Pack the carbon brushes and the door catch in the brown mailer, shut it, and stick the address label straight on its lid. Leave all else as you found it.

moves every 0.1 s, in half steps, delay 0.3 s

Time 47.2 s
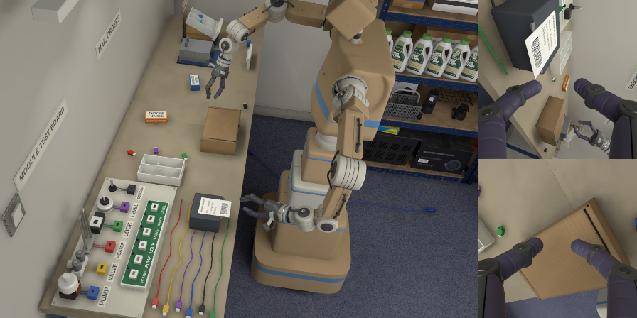C544 R496818669476593472564537567029t500476646i500522647e558733718 L531824521418532547466406504034t500526646i500475647e602749495

Rt500505500i500494500 L474540514500498500500t500496500i500506499
Rt500505500i500494500 L471530515
Rt500505500i500494500 L471518515t500496500i500505500
Rt500505500i500494500 L474508514t500496500i500504500
Rt500505500i500495500 L477502510t500496500i500504500
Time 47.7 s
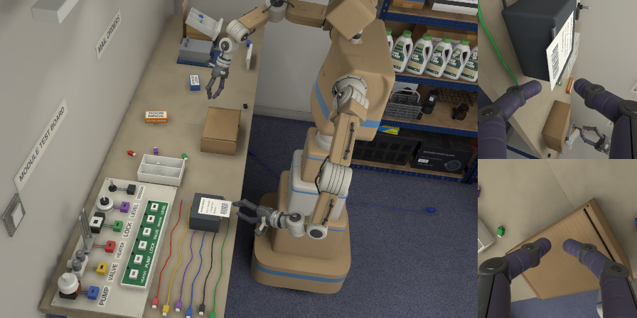C544 R496818669476593472564537567010t500486646i500513647e558733718 L525835524418531547466406503032t500525646i500476647e595761500

Rt500503500i500498499 L485498507t500496500i500505500
Rt500504498i500493497 L492498503t500496500i500505500
Rt500508496i500487494 Lt500496500i500504500
Rt500504498i500493497 L501496503t500496500i500505500
Rt500503499i500494498 Lt500496500i500505500
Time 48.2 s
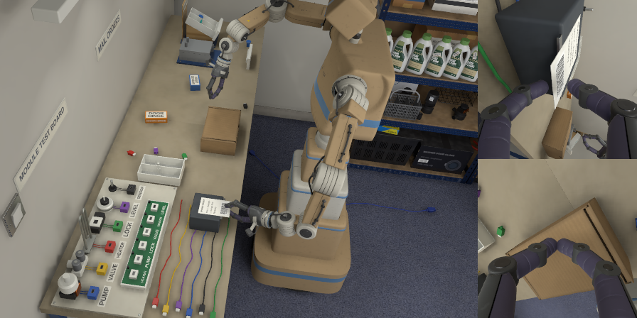C544 R496818669476593472564537567000t500492646i500507647e558733718 L518838527418532547466406503018t500518646i500483646e592765502

Lt500496500i500505500
Rt500503499 Lt500496500i500505500
Ri500495498 Lt500496500i500505500
Rt500503498 Lt500496500i500504500
Lt500496500
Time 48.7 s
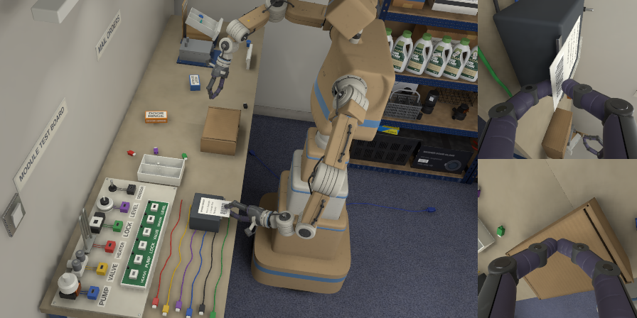C544 R496818669476593472564537567000t500493646i500506647e558733718 L517839527418532547466406503005t500512646i500490647e591765502

Lt500498499i500505498
Rt500503499 Lt500494497i500511495
Lt500491495i500517491
Rt500502499 Lt500490495
Lt500489495
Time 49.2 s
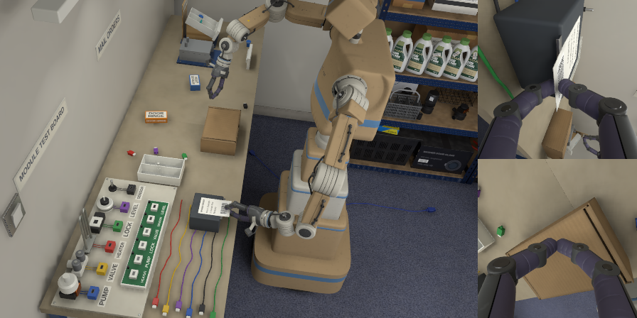C544 R496818669476593472564537567000t500492646i500505647e558733718 L518838527417532547466406503000t500508646i500493647e591765502

L504496501
L504492501
Ri500496498 L506486500
L510478502
L517466500
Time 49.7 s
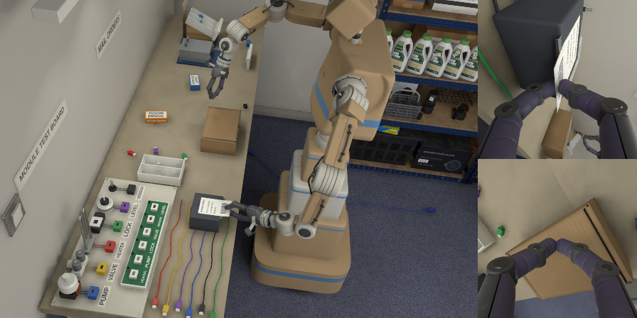C544 R496818669476593472564537567000t500492646i500505647e558733718 L517838527417532547466406503000t500508645i500495646e591765502

L521452501
L525444501
L525438507
L517442528501500498500
L506452552500500496500
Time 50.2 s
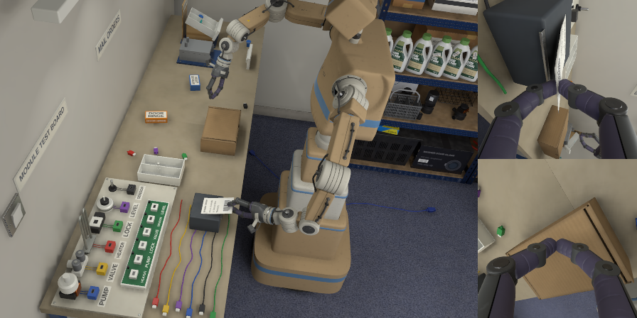C544 R496818669476593472564537567000t500492646i500505647e558733718 L520832527417532546466406503000t500507645i500495646e594758499

L491468580498502493500
L481476602499502491500
L477482611500502489500
L477484611498500489500
L477484611497500490500
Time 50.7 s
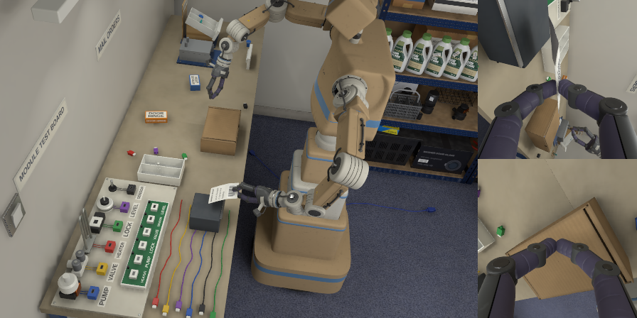C544 R496818669476593472564537567000t500492646i500505647e558733718 L522820536418535546463407504000t500507645i500495646e602746495

L478484614498500489500
Ri500497498 L479484612500500489500
L478484614500500489500
Rt500502499 L478484614498500489500e417530544
L479482612497500490500e411524554
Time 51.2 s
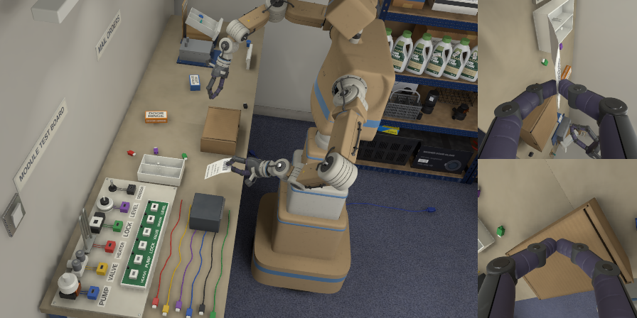C544 R496818669476593472564537567000t500492646i500505647e558733717 L516817566422543545454411505000t500507645i500495646e593750498

L481484613497500490500e408518563
Rt500502499 L483486613500500489500e409512572
L484484616500500489500e405502586
L489484614498500489500
L496486612498498489500
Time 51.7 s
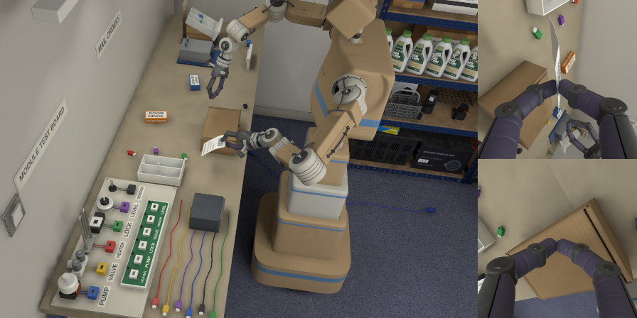C544 R496818669476593472564537567000t500492646i500505646e558733717 L510814595426551545446416506000t500507645i500495646e572758510

L505490611498498489500
L512494609499500487500
L514500606499500485500
L509502589499500485500
L502502567499500487500e484498582
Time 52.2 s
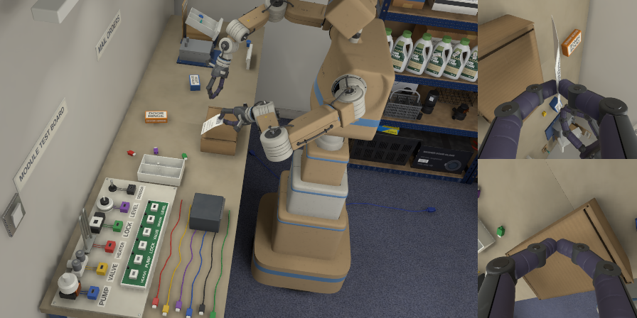C544 R496818669476593472564537567000t500492645i500505646e558733717 L508811625431558544438422506000t500507645i500495646e551758536

L502500539e490492550
R504496500 L503498516
hold
hold
hold
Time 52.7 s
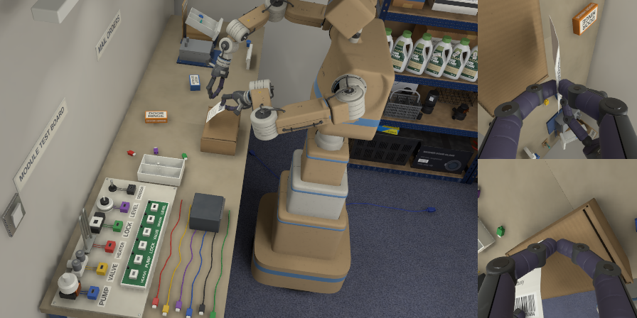C544 R496818670476593471564537567000t500492645i500505646e558733718 L509811646438565544430429506000t500507645i500495646e544759559

hold
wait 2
L503498497
R505498498
hold
hold
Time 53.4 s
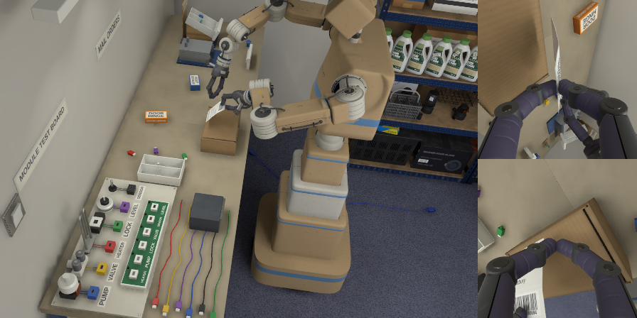C544 R496818670476593471564537567000t500492645i500505646e558733718 L509811647438565544430429506000t500507645i500495646e544759560

R502496501
Li500514493
R503498497 L504502500
R504502489 L506510500
R504510478 L509522499
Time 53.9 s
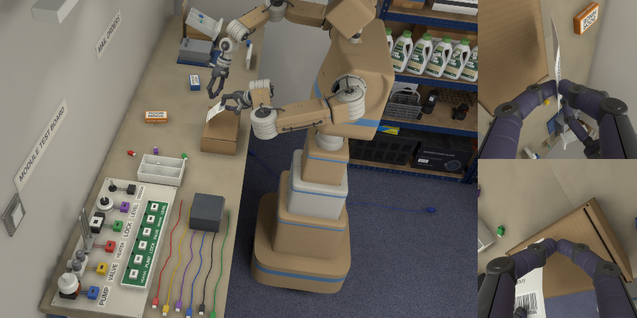C544 R496818669476593471564537567000t500492645i500505646e558733718 L509812646438565544430429506000t500507645i500495646e544759559

R505516465 L515536499
R505520457 L524544498
R507520453 L530544499502500501500
R506522451 L530542499
R506524451 L529540498
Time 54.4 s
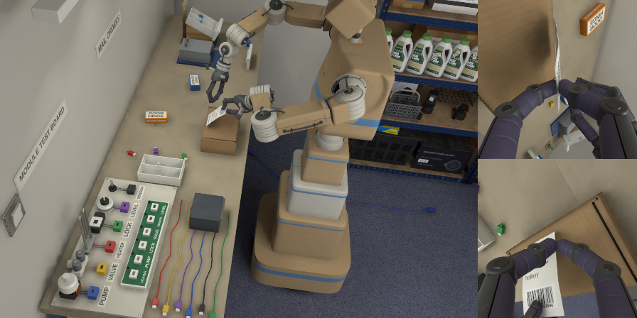C544 R496821664476593471564537567000t500492645i500505646e557735714 L511818646438565544430429507000t500507645i500495646e545761559

R506524455 L522536498
R507528460 L517532500
R506530468 L510524502
R506530479 L506514500
R504526489 L502506501
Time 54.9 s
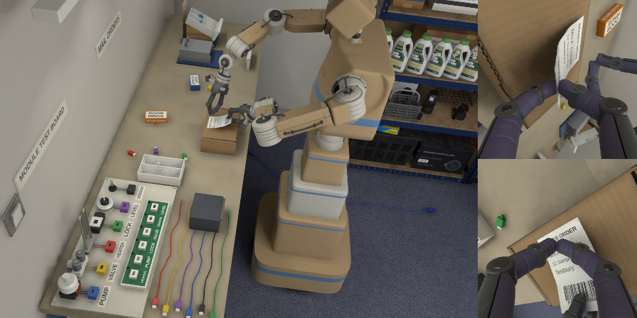C544 R497828651476593471564537567000t500492645i500505646e557741702 L517829646438565544430429506000t500507645i500495646e547766558

R504520495 L500500500
R504512500 L500494500t500495498i500507497
R506506502t500502499 L497492501t500501500i500501500
R506502502t500502499 Lt500502500i500498500
R504498501i500499500 L497492501t500504500i500496500
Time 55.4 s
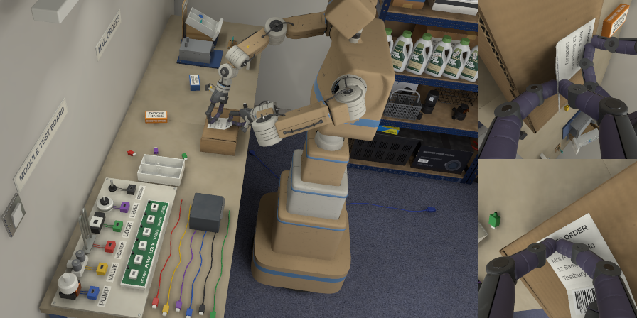C544 R497835647476593472564537567000t500492646i500505645e558747694 L518833646438565544430429506000t500507645i500495646e547767559

R506492502 Lt500508500i500490500
R512484502t500502499 L499494502t500506500i500489500
R524480505 Lt500504500i500490499
R538482508 Li500493500
R542492507 L502496501i500495500
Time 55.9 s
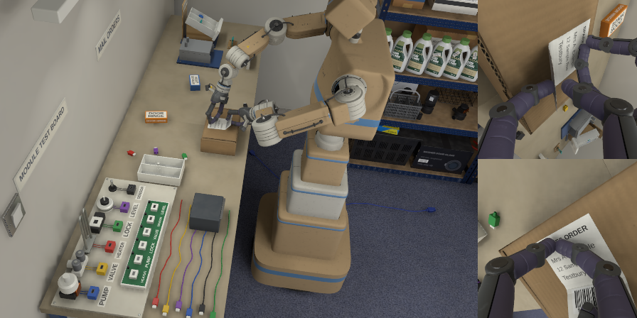C544 R497835647476593472564537567000t500491646i500505646e558747694 L517832646438565544430429506009t500514646i500488646e547767559

R538506506499500497500t500502499 L502496501
R526516504 Li500499500
R512518502 L504498501i500501500
R503514503 L506498500
R504510501 L511496500i500503500
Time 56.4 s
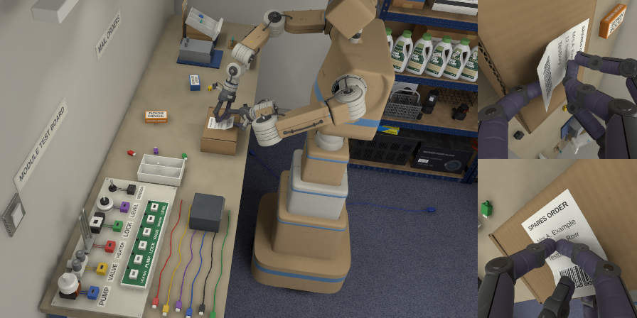C544 R505834648476593471564537567000t500491645i500505646e557744704 L517831646438565544430429506020t500516646i500480646e547766559

R504508501 L513494500i500504500
L513494500i500505499
Rt500502499 Li500505499
Ri500501501 L508496501
Li500505498
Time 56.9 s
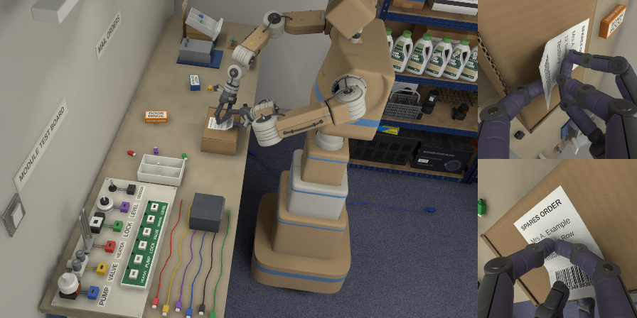C544 R506836648476593471564537567000t500490646i500503644e557746704 L517831646437564544430428506019t500516646i500481648e547767559

hold
hold
hold
Rt500502499
hold
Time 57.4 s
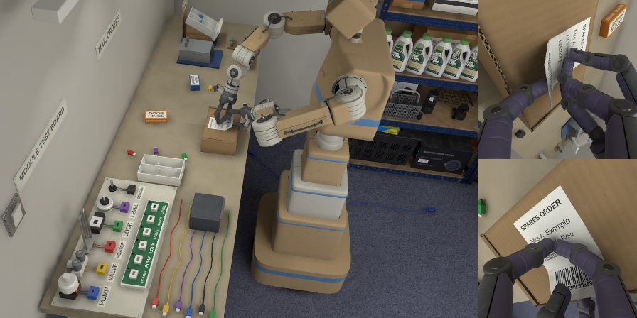C544 R506836648476593471564537567000t500490645i500502644e557746704 L518831646438564544430428506016t500516646i500484647e547767559

Ri500502501
Li500501499
Li500498500
Li500498501
hold
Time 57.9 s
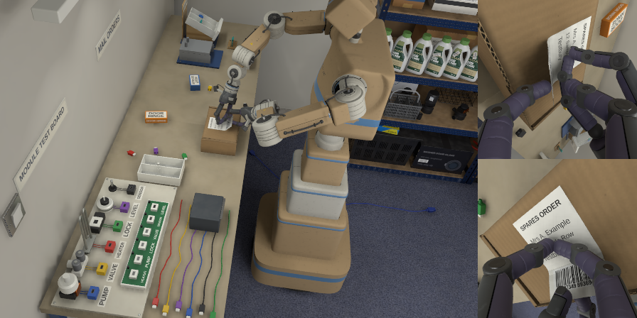C544 R506836648476593471564537567000t500490645i500503644e557746704 L518831646438565544430429506014t500516646i500486646e547767559

hold
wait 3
L501498503
Rt500501499
hold
hold
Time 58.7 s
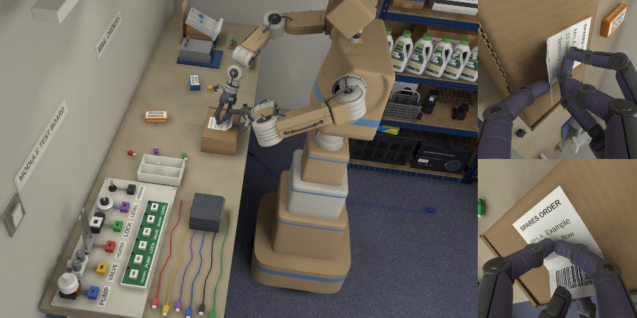C544 R506836648476593471564537567000t500490645i500503644e557746704 L518831646438565544430429506016t500516646i500484647e547767558

L506496496
L512494490
L519492479498502499500
R502498501 L522488470496502500500
R502490501 L517478455489506500500
R506482500 L512470440482510497500t500506500i500494500
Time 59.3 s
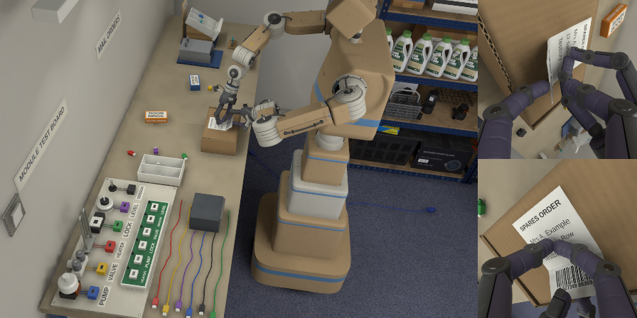C544 R506837648476593471564537567000t500489645i500503644e557746704 L519831645438565544430429506016t500516646i500484647e547767558

R520474497t500504499i500498499 L504462427476512495500t500518500i500482500e500472461
R533474493t500507497i500491496 L496458419472514496500t500526500i500474500e490450469
R542488490t500497501i500504502 L484456417469514497500
R544504491t500497501 L475460420469514497500
R535516492t500497501 L465460423470516495500
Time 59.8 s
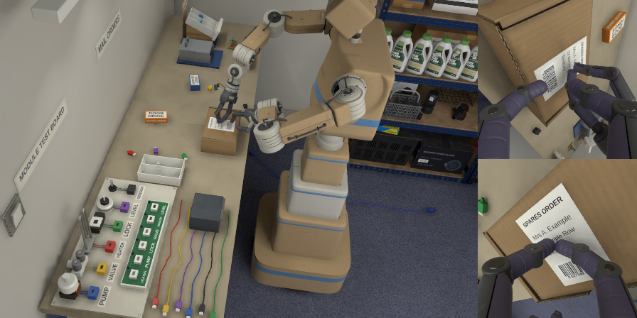C544 R507834648476593471564537567000t500490645i500505645e557744706 L522825632442570541430431519029t500523646i500478647e548764548

R519522494i500501501 L460462425471518493500
R510520497t500500501i500499500 L458462429473518492500
R504512501t500497501i500501500 L463464435475516493500
Rt500502499i500497499 L473474451481510495500
R501502503t500507496i500492496 L482482470488506498500
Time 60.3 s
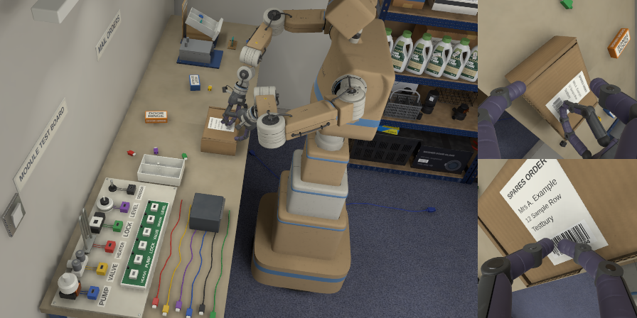C544 R516835645476593471564537567003t500488645i500508647e557745708 L516816613448580531433440543069t500543646i500458647e547748538

R497492503t500510495i500490495 L492490486494504500500
R489480502t500506498i500495498
R473478503t500499500i500502501
R462486505
R463500507i500502501
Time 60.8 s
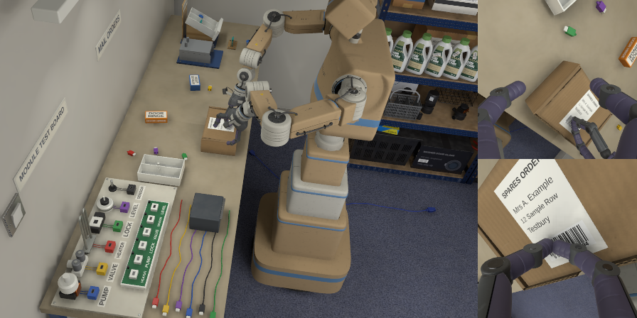C544 R516837645477593471564537567000t500489644i500501643e557745708 L508810599455586522436451560069t500544646i500457647e549741533

R473514505t500502499i500499499
R488514504t500507497i500492496
R497508501t500509497i500489495
R501496503t500505499i500494498
R499488504t500499501i500502502
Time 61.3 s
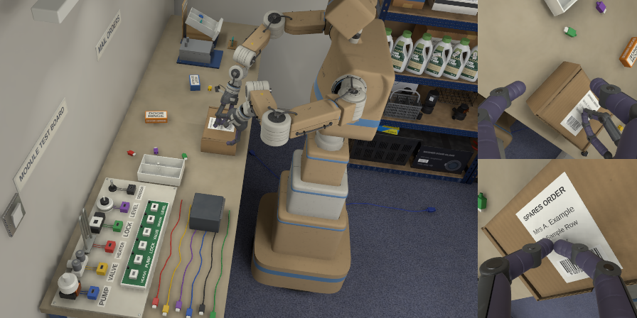C544 R507836646477593471564537567000t500488645i500503644e557746703 L508810599455586522436452560069t500544646i500457647e549741533

R485480505t500499500i500502501
R470478506t500500501i500503502
R462492505i500502502
R464508506t500502501
R477514504t500503500
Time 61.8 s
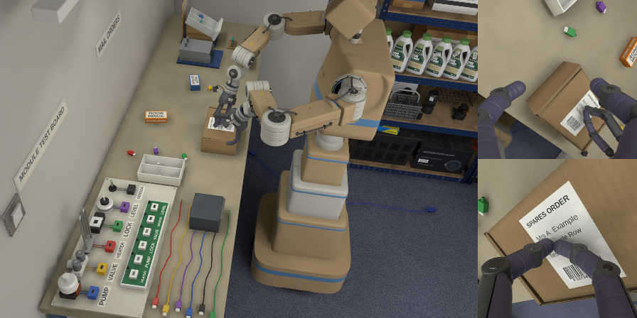C544 R505835646477593471564537567000t500488645i500503645e557745702 L508810599455586522436451560069t500544646i500457647e549741533

R492512503t500504500i500499500
R501510503t500505500
R505506504t500501499i500501501
R506498502t500504498i500498500
R505484504
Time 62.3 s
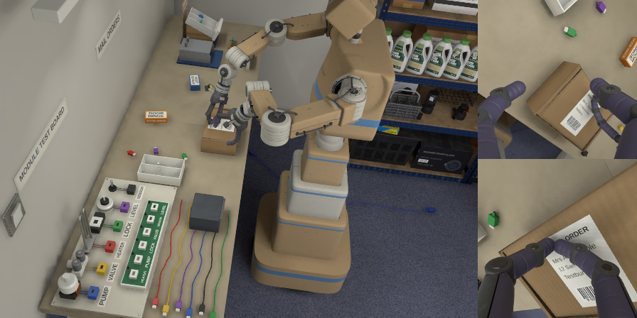C544 R497836647477593471564537567000t500490646i500503645e559749693 L508810599455586522436451560069t500544646i500457647e549741533

R510460512501500503500t500504498
R517438523505500504500
R525430541507500505500t500497499i500504500
R532434561509500505500t500486500i500518501
R536444580511500506500t500479500i500526501
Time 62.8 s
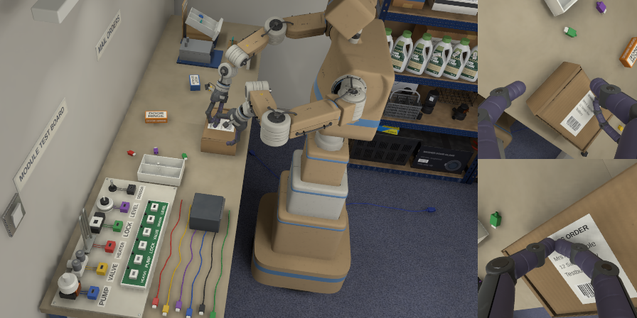C544 R497833648476593472564537567000t500491646i500504646e558746697 L508810599455586522436452560069t500544646i500457647e549741533

R538454591512500507500t500482500i500523500e512448586
R539462596512498507500
R537464595512498507500t500497500
R533468583511500506500i500501500
R526474567509500504500t500501500
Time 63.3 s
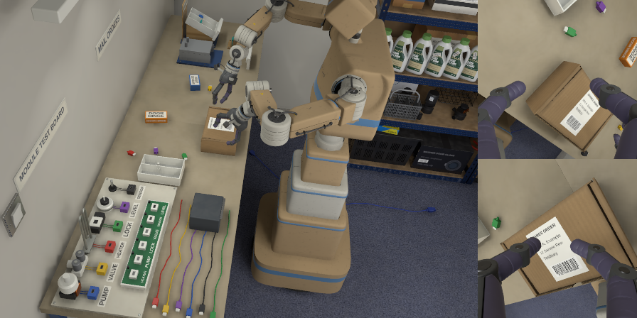C544 R504817664470593480562535570037t500471646i500525647e558731718 L508810599455586522436451560069t500544646i500457647e549741533

R518484543
R509492521
R503496508502500501500
hold
hold
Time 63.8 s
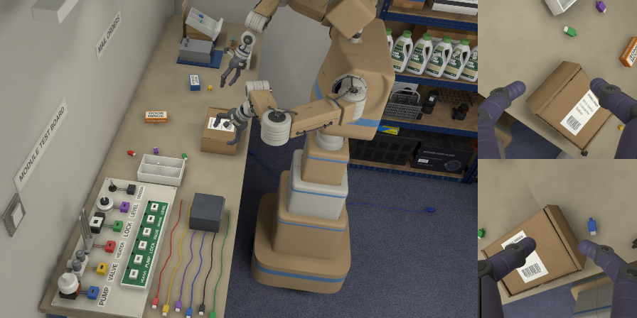C544 R511810683465593487559533573045t500469646i500530646e564723734 L508810599455586522436451560069t500544646i500457647e549741533

hold
hold
hold
hold
hold
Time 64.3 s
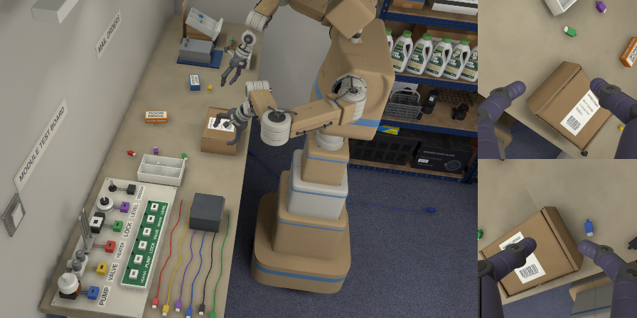C544 R511810685465593488559532574044t500469646i500530647e564723734 L508810599455586522436452560069t500544646i500457647e549741533

hold
hold
hold
hold
hold
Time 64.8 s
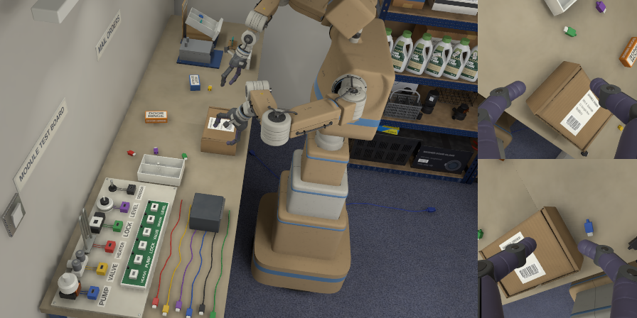C544 R511810684465593488559532574044t500469646i500530647e564723734 L508810599455586522436452560069t500544646i500457647e549741533

done
